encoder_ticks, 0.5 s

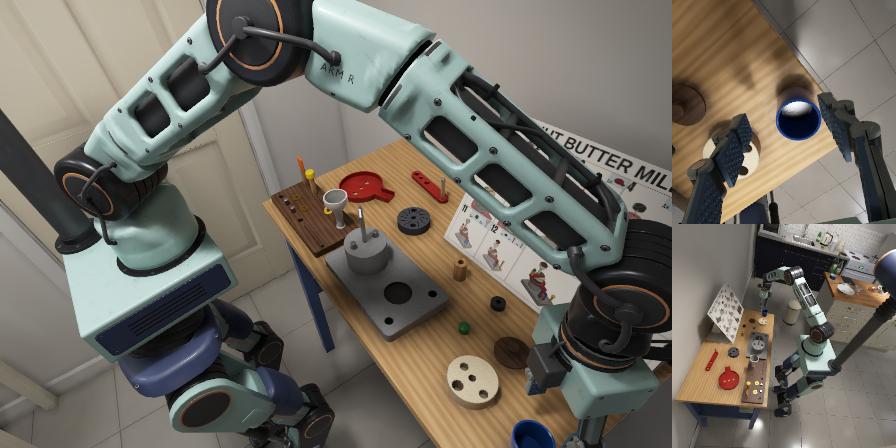R joints 53 56 -14 73 15 53 -39, 320 -541 99, 0 0 -100, -53 -85 0, 70. Torso joints 410. Base. Camera 50 -575 640, 36 65 -67, 79 -59 -16
2655,2682,1883,2874,2216,2655,1608,70,410,0,0,2048

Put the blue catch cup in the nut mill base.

2674,2664,1885,2915,2216,2632,1582,70,410,0,0,2048
